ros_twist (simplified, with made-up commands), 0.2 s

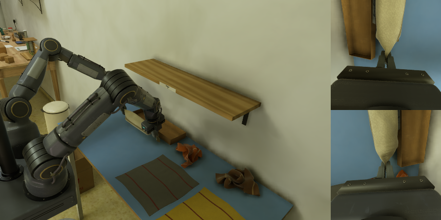R 589 -132 82, 30 17 -94, 95 0 30, 3. L 592 151 82, 30 -17 -94, -95 0 -31, 5. Base. Camera -74 -911 784, 60 64 -48, 75 -66 6

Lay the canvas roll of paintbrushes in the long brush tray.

right_twist: {linear: {x: 0.000, y: 0.000, z: 0.000}, angular: {x: 0.00, y: 0.00, z: 0.00}}
right_gripper: {position: 0.004}
left_twist: {linear: {x: 0.000, y: 0.000, z: 0.000}, angular: {x: 0.00, y: 0.00, z: 0.00}}
left_gripper: {position: 0.000}
cmd_vel: {linear: {x: 0.000, y: 0.000}, angular: {z: 0.00}}
